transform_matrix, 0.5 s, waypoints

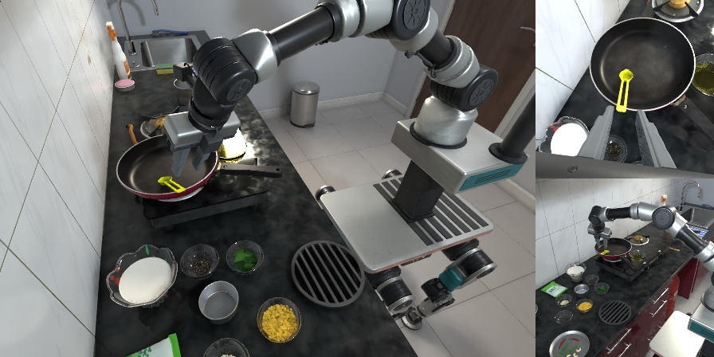R 744 0 250, 29 -38 -88, -93 -33 -16, 36. Camera 753 521 664, -26 -69 -67, -94 34 2
matrix: 0.226 -0.931 0.285 0.744 -0.866 -0.327 -0.379 0.000 0.446 -0.161 -0.880 0.250; gripper: 0.036

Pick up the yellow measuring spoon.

matrix: 0.226 -0.937 0.267 0.784 -0.869 -0.318 -0.379 -0.051 0.440 -0.146 -0.886 0.166
